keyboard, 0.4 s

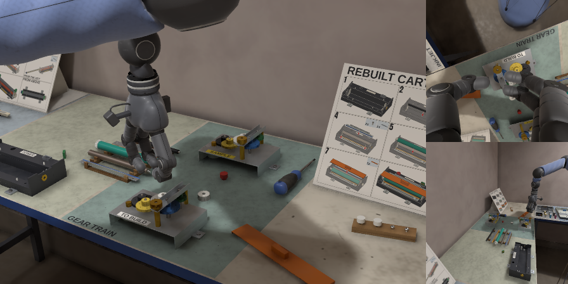R -142 567 1036, 1 100 0, -54 0 84, 25, tips 0 -25 158, 15 22 160, -15 22 160. Base. Camera 727, -2 44 90, 100 4 0

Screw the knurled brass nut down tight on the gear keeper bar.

> r35 x1 thumb 0 1 0
